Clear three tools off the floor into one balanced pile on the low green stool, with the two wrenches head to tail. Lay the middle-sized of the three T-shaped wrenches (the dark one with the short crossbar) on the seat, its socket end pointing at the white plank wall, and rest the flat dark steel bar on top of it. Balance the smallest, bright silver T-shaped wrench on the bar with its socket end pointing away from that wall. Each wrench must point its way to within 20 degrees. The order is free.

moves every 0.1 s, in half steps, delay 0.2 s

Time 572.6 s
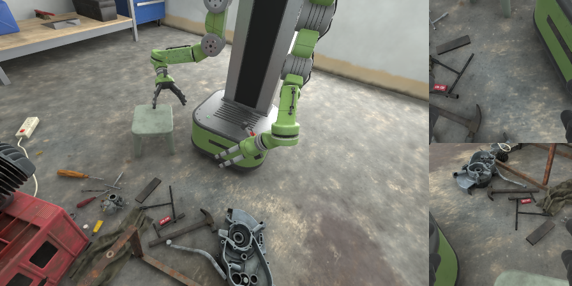C544 R460640461532553422408497461126t518426647i518574647m482574647r482426647e507575491 L533644387451581534572515567126t518574647i518426647m482426647r482574647e585573436

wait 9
R499496498 L500494500
R491476487500498506500t500506500i500494500m500494500r500506500 L501468498499498498500
R482456470503492513500t500512500i500489500m500489500r500511500 L500440494495494495500
R470448446506484524500i500489500m500489500r500511500 L498416485490490491500
R461452426507478535500t500509499i500489499m500489499r500511499 L497402474487486488500
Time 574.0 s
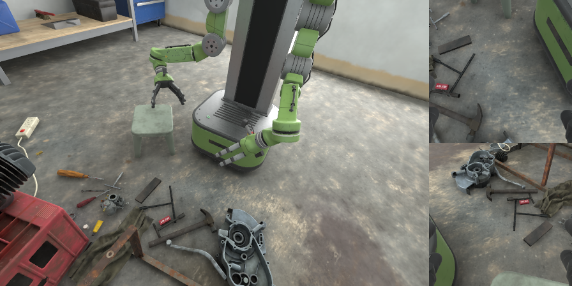C544 R458637459531555422409495460125t518429647i518570647m482570647r482430647e508575491 L533639386452582533572515568126t518574647i518426647m482426647r482574647e585572437

R461458412506474539500t500506500i500489500m500489500r500511500 L496400463485484485500
R462464406508472540500t500506500i500489500m500489500r500511500 L497402453485484485500
R468468401508470540500t500506500i500488500m500488500r500512500 L499408444485482485500
R475470397508470540500t500507500i500489499m500489499r500511499 L503412437485482487500
